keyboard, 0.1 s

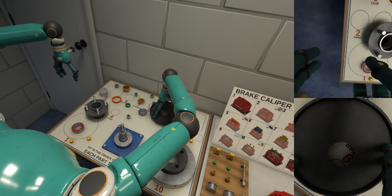R 130 671 637, 0 100 -1, -89 -1 -45, 126, tips 0 -76 143, 12 70 150, -12 70 150. L -380 497 693, 0 100 0, 91 0 -42, 70, tips 0 44 145, 12 -43 147, -12 -43 147. Base. Camera 710, 3 67 74, 100 -5 0

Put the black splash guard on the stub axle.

R> a1 r6
